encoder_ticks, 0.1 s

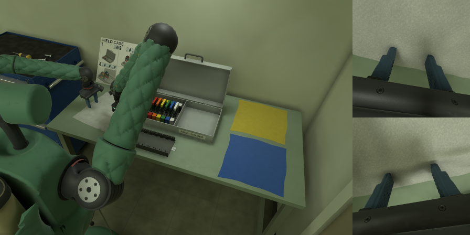R joints 133 8 -143 117 -56 39 171, 634 5 867, 0 -1 -100, 98 -17 0, 65. L joints 105 53 -113 118 92 -77 -36, 677 241 863, 0 1 -100, -99 17 0, 50. Torso joints 562. Base. Camera -252 -603 1835, 70 22 -68, 33 -94 3
3558,2142,418,3379,1414,2493,3990,65,3246,2651,766,3394,3100,1173,1634,50,562,0,0,2048

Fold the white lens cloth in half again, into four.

3560,2142,417,3381,1410,2487,3993,55,3244,2651,765,3394,3098,1177,1635,50,562,0,0,2048
